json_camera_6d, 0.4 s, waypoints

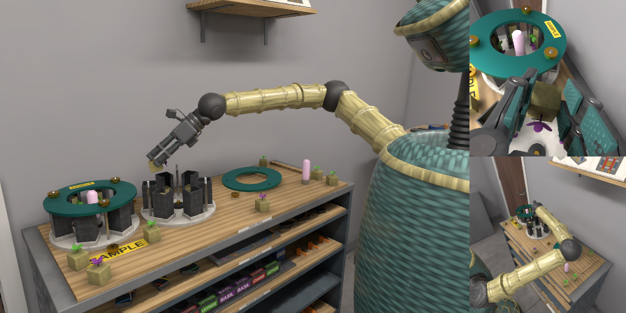R -242 0 1023, -74 67 2, -11 -14 98, 35. Base. Camera 1362, 0 -96 -28
{"arm": {"position": [-0.242, 0.000, 1.023], "rotation": [-0.664, -0.727, -0.178, -0.107, -0.143, 0.984], "gripper": 0.035}, "base": [0.000, 0.000, 0.000]}

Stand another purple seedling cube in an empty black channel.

{"arm": {"position": [-0.261, 0.026, 1.027], "rotation": [-0.603, -0.768, -0.215, -0.165, -0.143, 0.976], "gripper": 0.031}, "base": [0.000, 0.000, 0.000]}
